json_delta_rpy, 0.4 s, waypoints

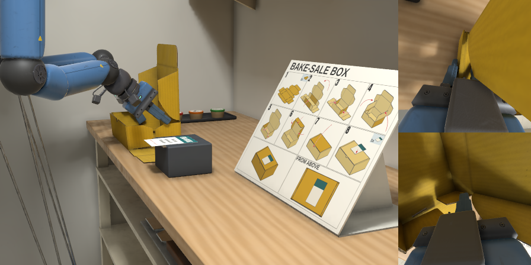R 444 -48 942, 76 -5 -65, 65 -5 76, 0. L 438 171 911, 49 -15 -86, -13 -99 10, 34. Base. Camera -78 -1403 1196, 41 89 -20, 91 -42 -1

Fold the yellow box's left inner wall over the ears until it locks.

{"right": {"position": {"x": -0.7, "y": -1.7, "z": -7.8}, "rotation": {"roll": -0.1, "pitch": 1.3, "yaw": 0.0}}, "left": {"position": {"x": 0.4, "y": 3.5, "z": -17.4}, "rotation": {"roll": 6.8, "pitch": -0.4, "yaw": 4.0}, "grip": 0.26}, "base": {"forward": -0.2, "left": -0.1, "turn_left": 0.0}}
